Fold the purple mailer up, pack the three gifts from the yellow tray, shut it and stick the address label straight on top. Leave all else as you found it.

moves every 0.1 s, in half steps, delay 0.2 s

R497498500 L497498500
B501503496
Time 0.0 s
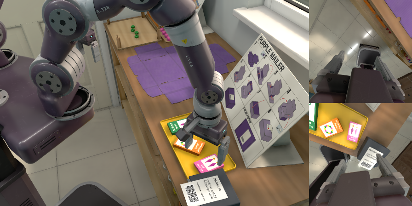C540 R525659381499600500578501438094e492539384 L416663530500600501579500438094e397545502

B505511487
B510521474
B516531462
B521540451
L498502504 B525547442
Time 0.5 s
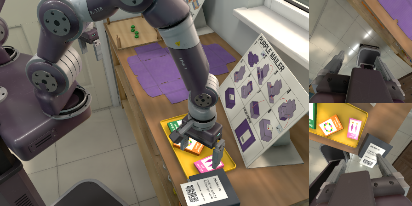C540 R522659379499600501576501435094e489539385 L419663533500600501576501435094e399545507

B528552435
B530555431
B531557428
B530556429
B529554432
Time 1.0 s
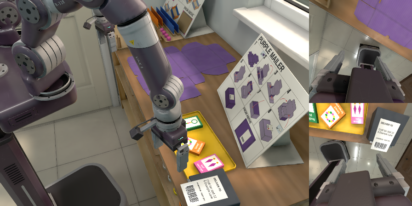C540 R501659379499600501559501419094e471539391 L435663551500600501560500420094e410545530

B527551437
B523544445
B519537454
B514527466
B508517479
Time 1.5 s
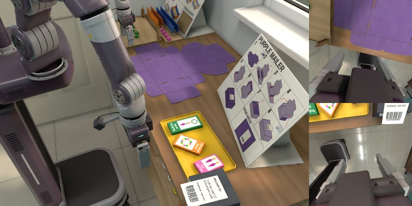C540 R479658383500600501538501407094e452539402 L457664567500600500538500408094e428545551

B503507491
hold
hold
hold
hold
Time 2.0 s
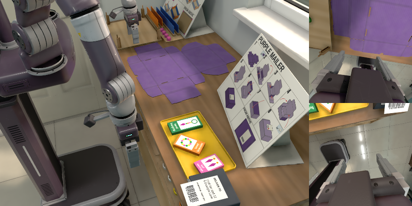C540 R473659385500600501531501405094e448539406 L464663569500600501532500405094e434544557

hold
hold
hold
hold
R499506501e500508500 L499508501e500510500
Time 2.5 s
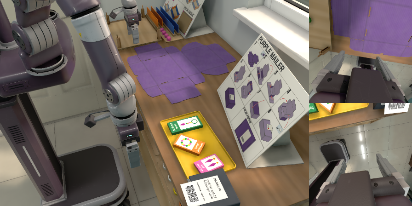C540 R473659385499600501531501405094e448539406 L464663569500600501532500405094e434545557

R499518501e500520500 L499518501e500520500
R499520501e500524500 L499522501e500522500
R497510500e500514500 L497512500e500514500
hold
hold
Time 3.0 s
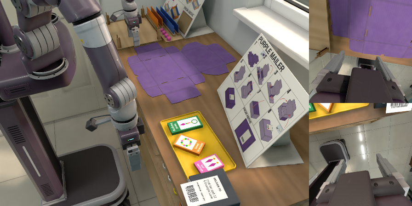C540 R473662385499600501531501405094e448543406 L464667569500600501532500405094e434548557

hold
L499500501
hold
R501500516 L497500503
R503502536 L495502507499498499496
R507502567 L492506512497498500500
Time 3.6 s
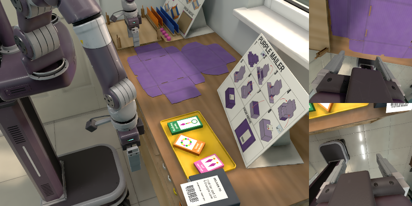C540 R473662385499600501531501405094e448543406 L464667569500600501532500405094e434548557

R512504598501498499496 L489508518496498498500
R515508620503496500500 L486510521496496498500
R516508629 L486510521496496498500
R516508632504498499500 L488510519496496498500
R516508632 L488512516496496498500
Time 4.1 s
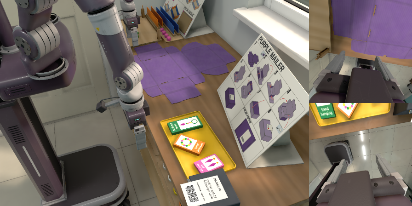C540 R476664408499600501532501405090e453542417 L462670573501600498534497406090e433550560

R516508632506498500500 L491514511496498498500
R516508632 L494516505
R516510632 L497518500
R517508634504498499500 L499520496
R519508632506496500500 L500520494
